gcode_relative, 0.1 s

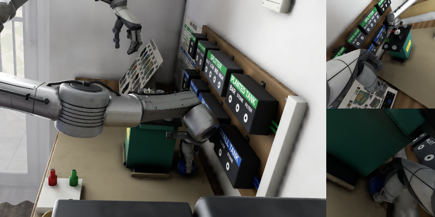R 792 -74 42, 11 -1 -99, 8 100 0, 51, tips 13 15 134, 26 84 135, 7 82 136, -11 43 71. L 571 271 315, -7 5 -100, -82 57 9, 44, tips 14 -21 134, 26 -81 136, 6 -80 135, -11 -44 71. Base. Camera 516 -941 623, 18 90 -40, 98 -13 14

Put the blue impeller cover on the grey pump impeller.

T1 G91 G1 X0.0 Y0.0 Z0.0 A0.0 B0.0 C0.0 S33.6
T1 M100 (thumb) 0.0 6.7 -2.0
T1 M100 (index) 0.0 -3.5 -1.0
T1 M100 (middle) 0.0 -3.2 -0.9
T2 G91 G1 X0.0 Y0.0 Z0.0 A0.0 B0.0 C0.0 S44.0
